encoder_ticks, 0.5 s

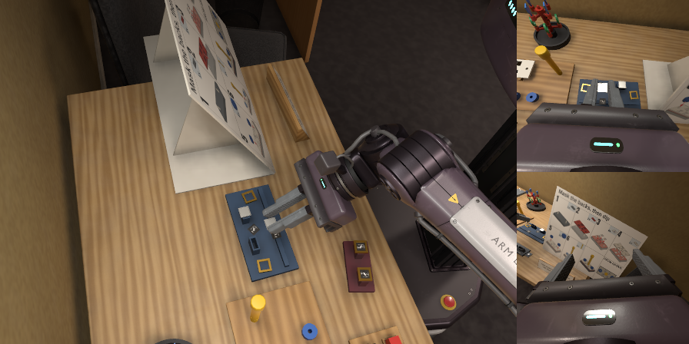R joints -27 65 54 140 -57 -2 -110, 468 -261 1169, 80 44 -41, 58 -73 36, 110. L joints 39 55 -52 124 -59 -69 -51, 527 208 951, 75 14 -65, 19 -98 0, 18. Torso joints 738. Base. Camera 626 519 1607, -10 -52 -85, -99 9 7
1741,2782,2664,3641,1399,2025,801,110,2491,2671,1460,3454,1380,1258,1468,18,738,0,0,2048

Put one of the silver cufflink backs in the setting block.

1742,2782,2665,3642,1399,2025,802,110,2172,2453,1737,3577,1165,1034,1452,15,738,0,0,2048
